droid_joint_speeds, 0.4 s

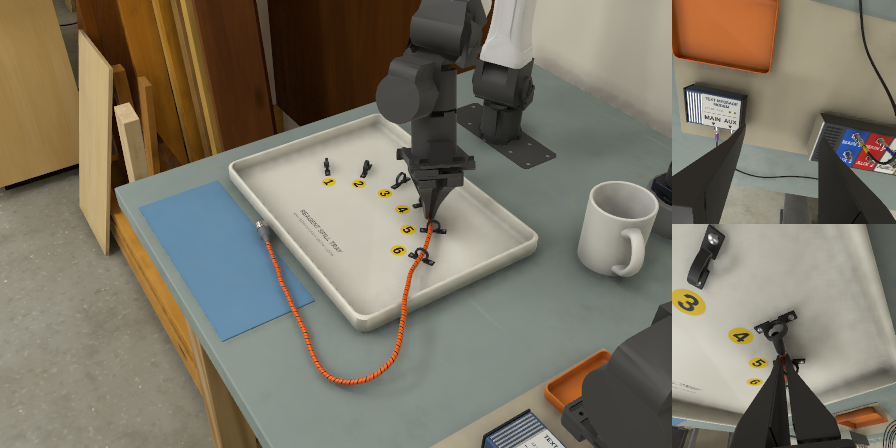R joints 25 -6 133 36 77 -36, 294 -178 864, 17 33 -93, -89 46 0, 5. L joints 0 25 74 82 89 1, 398 293 965, 0 -2 -100, 0 100 -2, 75. Camera 782 423 1472, -38 -67 -63, -86 51 -3

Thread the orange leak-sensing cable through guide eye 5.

[-0.02, -0.05, 0.02, 0.07, 0.01, -0.07, 1.00, 0.00, 0.00, 0.00, 0.00, 0.00, 0.00, 0.00]
